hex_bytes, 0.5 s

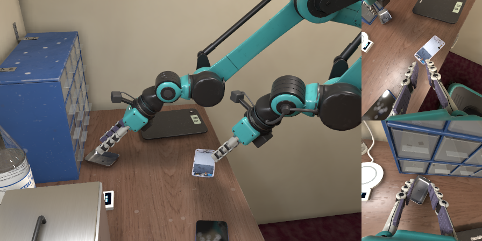R -216 541 801, -72 69 2, 2 0 100, 39. L 107 512 713, -43 82 37, 66 0 75, 20. Camera 607, 0 50 86, 100 0 0

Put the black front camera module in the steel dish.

80783F670800800800A7A800800800800800800D3F
